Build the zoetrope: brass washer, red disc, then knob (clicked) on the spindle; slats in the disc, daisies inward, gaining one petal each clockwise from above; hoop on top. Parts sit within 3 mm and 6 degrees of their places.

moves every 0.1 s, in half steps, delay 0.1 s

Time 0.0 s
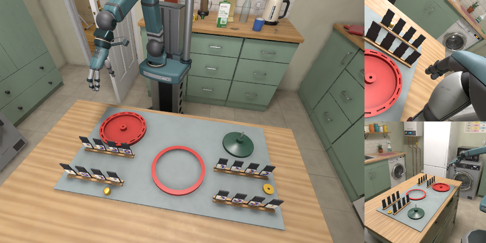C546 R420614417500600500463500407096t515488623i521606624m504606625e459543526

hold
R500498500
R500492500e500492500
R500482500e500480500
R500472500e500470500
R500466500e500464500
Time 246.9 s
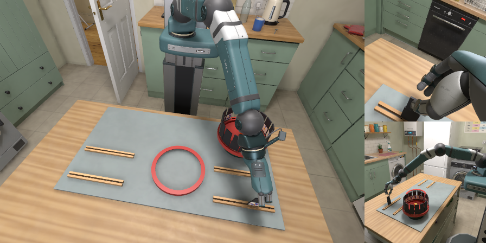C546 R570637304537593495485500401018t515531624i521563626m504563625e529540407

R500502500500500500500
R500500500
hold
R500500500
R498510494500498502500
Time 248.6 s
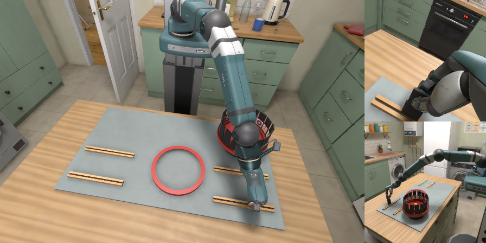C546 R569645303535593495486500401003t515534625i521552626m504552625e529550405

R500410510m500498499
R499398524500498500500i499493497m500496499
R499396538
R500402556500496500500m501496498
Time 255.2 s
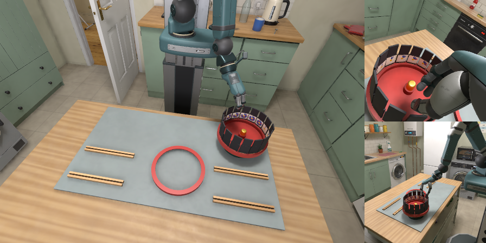C546 R562618388528596503512500401020t515529624i521564625m504564625e524487444

R427506410498512512500
R425512408498510512500
R425514408498508512500
R425516410500508512500
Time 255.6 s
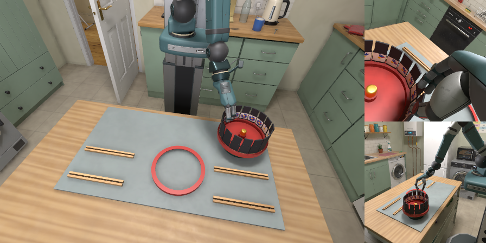C546 R547620370520598501504500400027t515526624i521568625m504568625e519491436

R425516410500506512500
R425516410500504512500
R425514410500504510500
R425516410500504510500
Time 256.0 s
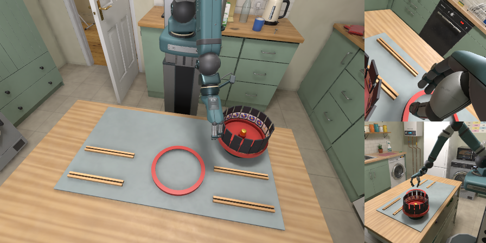C546 R532623351512599501500501400027t515526624i521568625m504568625e513498426

R427520410500502510500
R427526412500500510500
R429536414500500510500
R433546420500500510500
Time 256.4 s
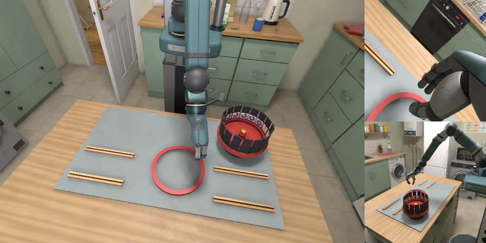C546 R519627334506600502499502400027t515526624i521568625m504568625e509506419

R442564430500498508500
R452580439500498506500
R465590457500500504500
R477590475
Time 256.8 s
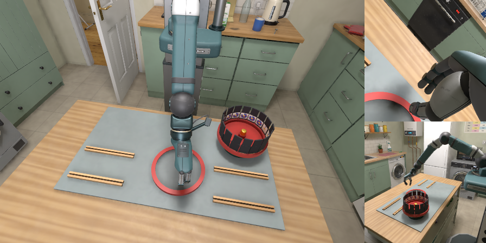C546 R507639319500600504499504400027t515526624i521568625m504568625e504523408

R490574488498500502500
R498550496
R500526500
hold
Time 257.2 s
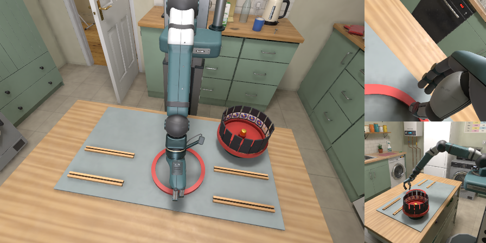C546 R504655316499600504499504400027t515526624i521568625m504568625e502537404

hold
hold
R500510500
R500520500
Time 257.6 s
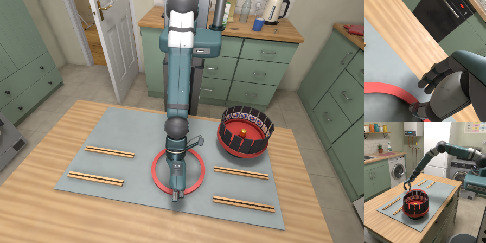C546 R503656316499600504499504400027t515526624i521568625m504568625e502538403

R500528500
R502530500
R502528500
R500524502
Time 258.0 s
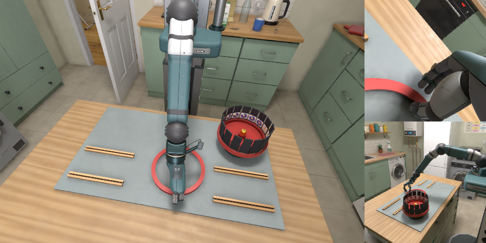C546 R504662316499600504499504400027t515526624i521568625m504568625e502544402

hold
hold
Rt500505500i500495500m500496500
R500502500
Rt500505500m500496500
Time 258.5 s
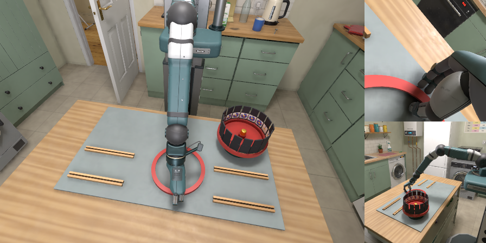C546 R504664316499600503499503400024t515528624i522567626m504566625e502545402

Rt500504500i500494500m500496500
Rt500504500i500494500m500496500
Rt500499500i500493499m500496500
Ri499492499m500495500
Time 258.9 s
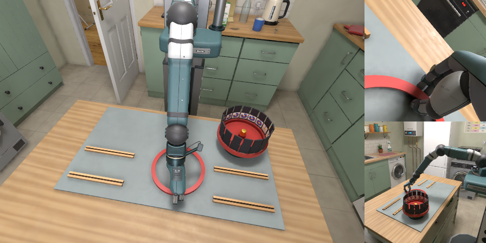C546 R504664316499600503499503400015t516532625i522563626m504561625e502545402

Rt500501500i499496499m499500500
Rt500510497i499495498m500499499
Rt501519494i499491496m500498498
Rt502523492i499487495m501494497
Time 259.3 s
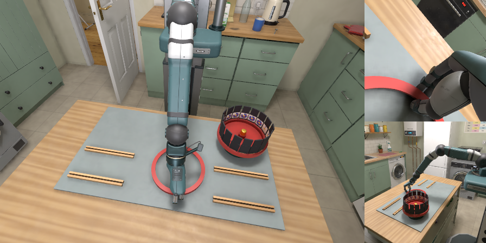C546 R504664316499600503499503400014t515531625i521559626m504560625e502545402

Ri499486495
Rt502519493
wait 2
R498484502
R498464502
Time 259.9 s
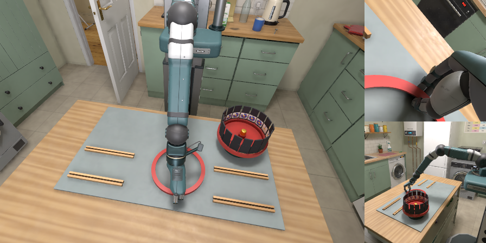C546 R504664316499600504499504400011t515534624i520560625m505560625e502544402

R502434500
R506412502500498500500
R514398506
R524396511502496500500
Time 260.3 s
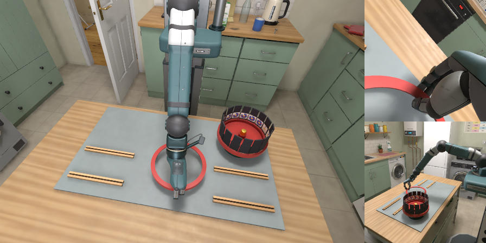C546 R505649316499600503500503400011t515534624i520559625m505560625e503530406

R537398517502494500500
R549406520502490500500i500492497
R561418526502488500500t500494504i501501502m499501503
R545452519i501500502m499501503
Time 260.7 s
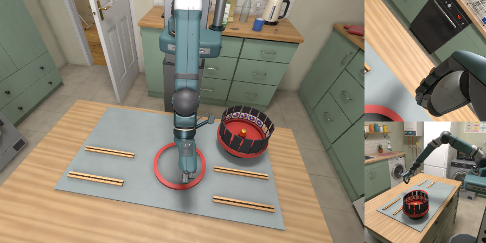C546 R511631319498600503504503400000t515544620i520553623m505554622e506518411

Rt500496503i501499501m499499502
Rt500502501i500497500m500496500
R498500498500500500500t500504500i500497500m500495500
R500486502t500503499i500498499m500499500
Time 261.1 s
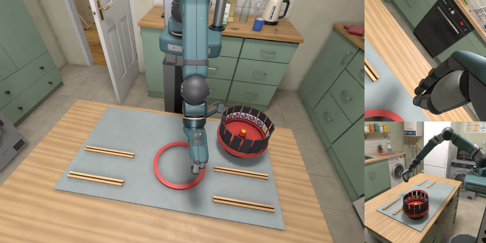C546 R517625322498600504507504400000t515539624i521552625m504554625e508513414

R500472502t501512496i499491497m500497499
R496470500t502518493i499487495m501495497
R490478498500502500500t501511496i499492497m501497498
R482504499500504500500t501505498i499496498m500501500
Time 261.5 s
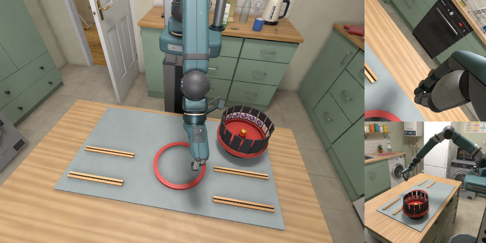C546 R516620322498600503507503400000t515543624i522551625m504550624e508510416

R476530497500504500500t501494500i500506500m500509501
R476542497500504500500t500484500i500516501m500511500
R480538499500504500500t500483501i501515500m500515501
R482536501i500513500m500511501
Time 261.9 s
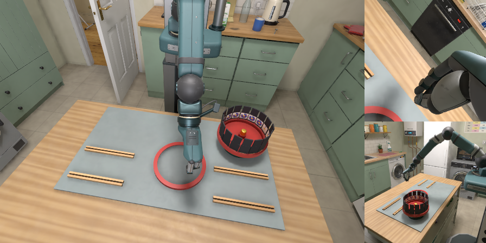C546 R512624321498600504505504400003t515539623i522556625m504557625e506513414

R482542501500502500500t500494501i499505500
R478562499500504500500i499502500
R476582497500504500500
R480594499500504500500
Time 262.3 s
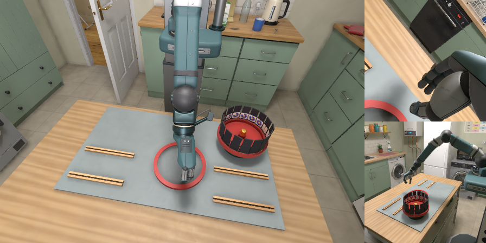C546 R508634321498600504502504400027t514526625i521568626m504568626e504519411

R486590498
R492574500
R496552502
R498528500
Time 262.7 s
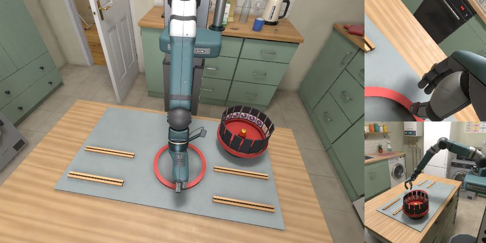C546 R505654321498600504501504400027t515526625i521568626m504568626e503534405

hold
hold
hold
R500508502
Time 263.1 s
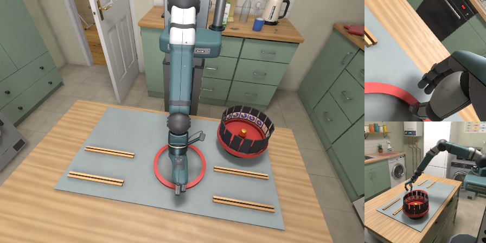C546 R505656321498600504501504400027t515526625i521568626m504568626e503535404

R500518502
R500526502
R500530500
R500528502
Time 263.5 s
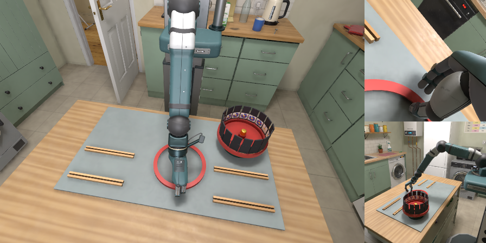C546 R505660321498600504501504400027t515526625i521568626m504568626e503537404

R500522500
R500512500
hold
Rt500507500i500495500m500494500
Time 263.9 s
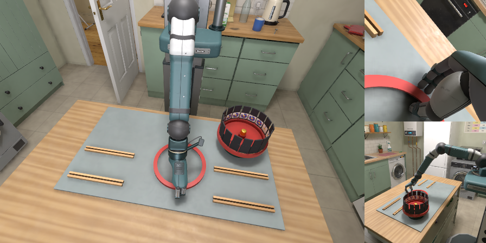C546 R505664321498600504501504400027t515526625i521567625m504568626e503541403

Ri500495500
R500502502500500500500t500507500i500495500m500494500
Rt500506500i500493500m500494500
Rt500500499i500493500m500494500
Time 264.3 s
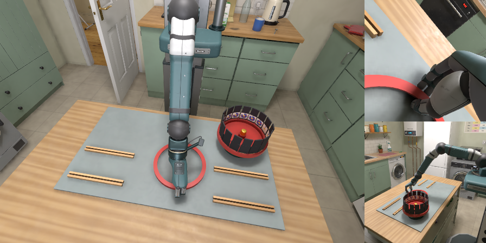C546 R505664321499600503500503400017t515532625i521565626m504562626e503541403

Ri500492499m500499499
Ri500491499
Ri500492499
Rt501504499i500496498m500498499
